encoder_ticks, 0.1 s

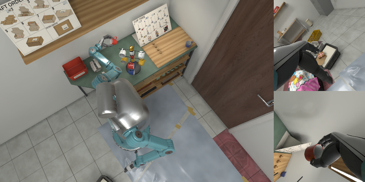R joints -34 18 85 97 -43 -95 8, -260 -661 1071, -89 31 -34, -40 -88 25, 51, tips 16 13 124, 24 80 125, 6 78 125. L joints -46 33 1 108 6 -21 27, 189 360 734, 0 0 -100, -100 0 0, 96, tips 15 12 123, 21 -106 124, 4 -106 125. Torso joints 390. Base. Camera 88 411 2586, -17 -32 -93, -84 54 -3
1664,2251,3016,3154,1560,964,2141,51,16,13,124,24,80,125,6,78,125,1524,2422,2056,3279,2121,1810,2353,96,15,12,123,21,-106,124,4,-106,125,390,0,0,2048

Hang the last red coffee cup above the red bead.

1646,2245,3051,3054,1521,982,2197,37,16,30,122,23,71,124,6,70,124,1524,2422,2056,3279,2121,1809,2353,96,15,12,123,21,-106,124,4,-106,125,390,0,0,2048
